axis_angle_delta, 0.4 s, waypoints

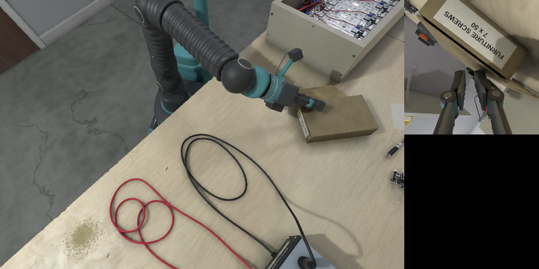R 250 595 64, -21 87 -44, -64 -46 -61, 16. Camera 648 471 592, -38 -23 -90, -34 94 -10

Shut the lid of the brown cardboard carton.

position: -0.8 -2.4 4.6; rotation: -0.87 -0.49 0.00 0.5; gripper: 5.6
